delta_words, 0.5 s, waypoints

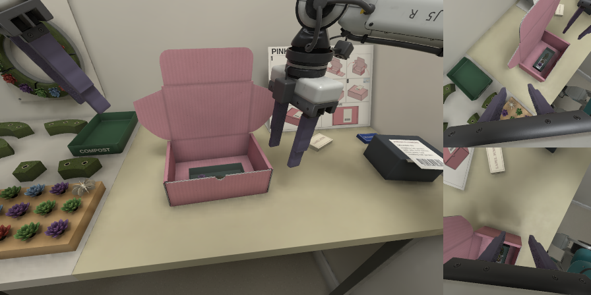R 138 253 323, 0 100 0, 33 0 -95, 64. L -232 128 310, 20 94 28, 82 0 -58, 60. Base. Head -10 37. Camera 362, 0 60 80, 100 0 0

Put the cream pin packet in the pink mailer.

R right 134 down 33 away 123 ccw 12 tipright 1 L right 0 tipaway 0 B500500500 E501500
